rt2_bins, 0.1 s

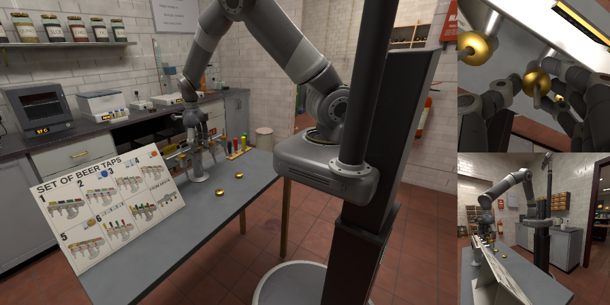R 572 143 1016, 0 0 -100, 55 -83 0, 36, tips 0 -27 175, 30 18 176, 0 32 179, -30 18 176. Base. Camera -190 668 1392, 66 -62 -42, -70 -71 -6

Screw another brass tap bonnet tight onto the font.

0 128 127 128 128 128 87 220 128 128 128 128 128 128 128 128 128 128 128 128 128 128 128
